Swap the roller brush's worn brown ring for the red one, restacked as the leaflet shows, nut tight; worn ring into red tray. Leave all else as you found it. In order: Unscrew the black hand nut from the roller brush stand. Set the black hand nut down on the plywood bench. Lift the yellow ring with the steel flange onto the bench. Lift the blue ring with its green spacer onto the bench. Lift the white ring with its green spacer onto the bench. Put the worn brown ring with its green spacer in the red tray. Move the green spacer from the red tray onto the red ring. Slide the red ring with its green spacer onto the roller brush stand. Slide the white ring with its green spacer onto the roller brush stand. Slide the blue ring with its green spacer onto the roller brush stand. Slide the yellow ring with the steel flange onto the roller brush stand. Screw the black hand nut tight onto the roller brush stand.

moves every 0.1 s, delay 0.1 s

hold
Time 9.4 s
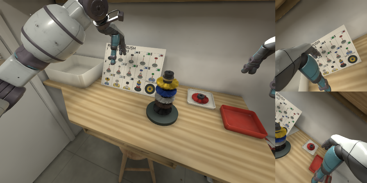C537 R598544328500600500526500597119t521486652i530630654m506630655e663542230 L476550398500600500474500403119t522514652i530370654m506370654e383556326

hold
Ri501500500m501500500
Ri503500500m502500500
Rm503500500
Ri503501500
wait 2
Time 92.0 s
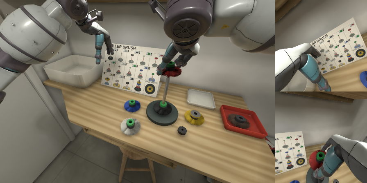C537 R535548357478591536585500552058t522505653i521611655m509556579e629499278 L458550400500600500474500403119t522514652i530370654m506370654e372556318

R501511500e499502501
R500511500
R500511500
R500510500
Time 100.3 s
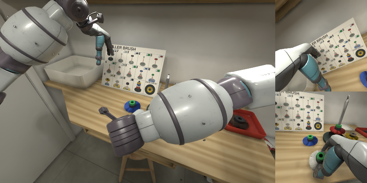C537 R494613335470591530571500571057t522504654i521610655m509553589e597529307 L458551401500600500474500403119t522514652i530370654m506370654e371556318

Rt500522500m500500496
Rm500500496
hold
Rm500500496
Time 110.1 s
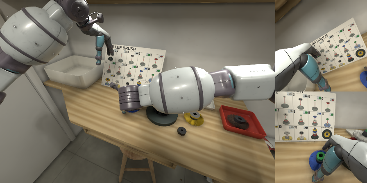C537 R495613370470591530570500571075t522493653i521622655m509555593e598531307 L458551401500600500474500403119t522514652i530370654m506370654e371556318

Rt500508500i500494500
Rt500510499i500491499
Rt500510499i500491499
Rt499505500i500491500
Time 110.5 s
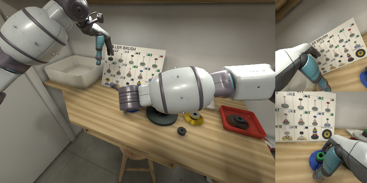C537 R495613370470591529570500571064t522501653i521615655m509555593e598531307 L458551401500600500474500403119t522514652i530370654m506370654e371556318

Rt499504501i500498501
Rt500512501i501490501m500500497
Rt501521500i502482500m500499496
Rt501523500i502479500
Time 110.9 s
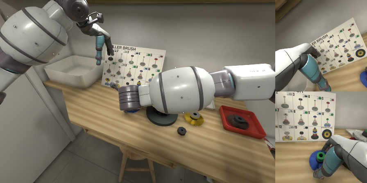C537 R495613370470591529570500571058t522504653i521611655m509555591e598531307 L458551401500600500474500403119t522514652i530370654m506370654e371556318

Rt501523499i502479500m500500496
Ri501479500m500500496
Rm500500496
Rm500500496
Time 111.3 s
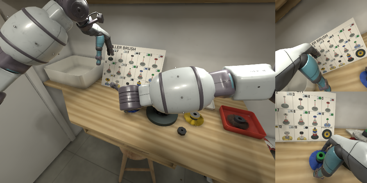C537 R495613370470591529570500571057t522505653i521611655m509554586e598531307 L458551401500600500474500403119t522514652i530370654m506370654e371556318

hold
Ri502478500m500500496
hold
Rt500523499m500501497
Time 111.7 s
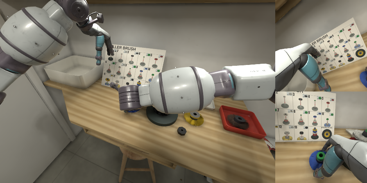C537 R495613370470591529570500571057t522505653i521611655m509554581e598531307 L458551401500600500474500403119t522514652i530370654m506370654e371556318

hold
hold
R500491500
R500479500
R500463500
